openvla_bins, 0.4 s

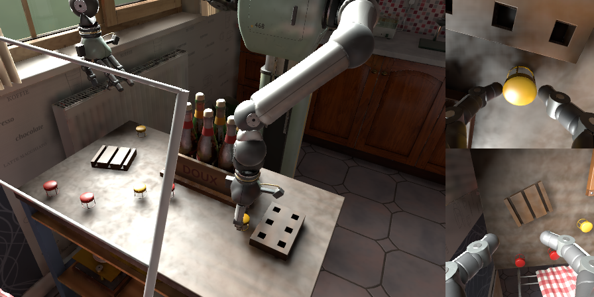R -383 -206 1023, 0 83 56, 88 26 -39, 45, tips 0 -32 145, 23 103 129, 0 31 146, -23 102 129. L 55 189 896, -3 80 60, -32 56 -76, 39, tips 0 30 145, 23 -102 129, 0 -27 147, -23 -102 129. Base. Camera 702, 5 -82 -57

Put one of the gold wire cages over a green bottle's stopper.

128 128 128 128 128 128 93 128 128 128 128 128 128 128 128 128 128 128 128 128 128 129 128 128 128 36 128 122 126 128 132 132 128 139 125 128 131 131 128 128 128
